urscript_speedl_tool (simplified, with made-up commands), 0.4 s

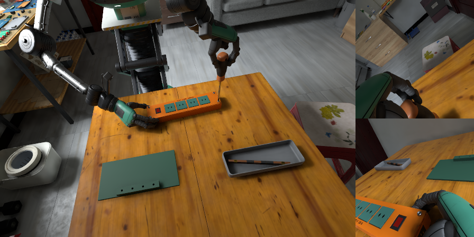R -161 532 477, 76 55 34, 40 1 -92, 68, tips 15 7 125, 24 91 125, 6 90 125, -10 43 56, -22 42 51. L 104 338 496, 2 100 9, -97 4 -24, 23, tips 17 -29 124, 24 -65 125, 6 -68 126, -10 -43 56, -21 -38 54. Base. Camera 1237, -8 77 64, 99 10 0

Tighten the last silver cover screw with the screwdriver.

right: speedl(in_tool([0.000, 0.000, 0.000, 0.00, 0.00, 0.00]), a=5)
right: rq_move(112)
right: set_thumb([0.000, 0.000, 0.000])
right: set_index([0.000, 0.000, 0.000])
right: set_middle([0.000, 0.000, 0.000])
right: set_ring([0.000, 0.000, 0.000])
right: set_little([0.000, 0.000, 0.000])
left: speedl(in_tool([0.002, 0.001, 0.012, 0.00, 0.00, 0.01]), a=5)
left: rq_move(233)
left: set_thumb([0.000, 0.000, 0.000])
left: set_index([0.000, 0.000, 0.000])
left: set_middle([0.000, 0.000, 0.000])
left: set_ring([0.000, 0.000, 0.000])
left: set_little([0.000, 0.000, 0.000])
set_base([0.000, 0.000, 0.000])
